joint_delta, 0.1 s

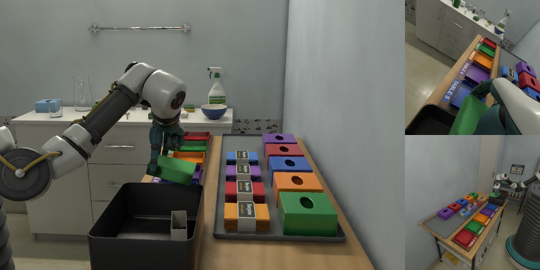R joints 27 29 101 63 -100 -27, 486 -270 164, -13 11 -99, 65 76 0, 75, tips 15 -2 125, 24 88 125, 7 88 125, -10 43 56, -22 42 51. Torso joints 399. Base. Camera 69 -1071 486, 55 79 -28, 82 -57 -1

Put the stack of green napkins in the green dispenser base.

R549413435365514417486t500511501i500494500m500495500r499500500l500500500 B500500500
